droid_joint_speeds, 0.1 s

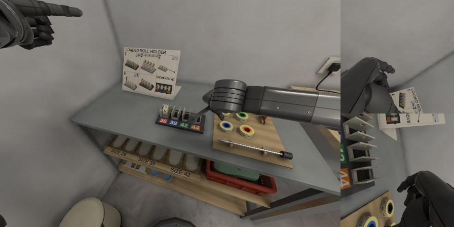R joints 112 26 -94 109 -130 84 -135, 563 -66 942, 33 -42 -85, 85 52 8, 49, tips 15 3 124, 15 90 126, 6 44 74, -10 41 66, -22 39 60. L joints 150 70 -89 132 47 -107 159, 442 360 1267, 100 -5 -8, -5 -100 5, 72, tips 15 12 123, 15 -105 124, 6 -44 75, -10 -40 66, -21 -39 60. Torso joints 179. Base. Camera 165 23 1266, 71 20 -67, 23 -97 -4

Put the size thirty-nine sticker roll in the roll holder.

[0.00, 0.24, -0.21, 0.27, -0.16, -0.03, -0.27, 0.49, 0.000, 0.000, 0.000, 0.000, 0.000, 0.000, 0.000, 0.000, 0.000, 0.000, 0.000, 0.000, 0.000, 0.000, 0.000, 0.00, 0.00, 0.00, 0.00, 0.00, 0.00, 0.00, 0.25, 0.000, 0.000, 0.000, 0.000, 0.000, 0.000, 0.000, 0.000, 0.000, 0.000, 0.000, 0.000, 0.000, 0.000, 0.000, 0.000, 0.000, 0.000, 0.00]
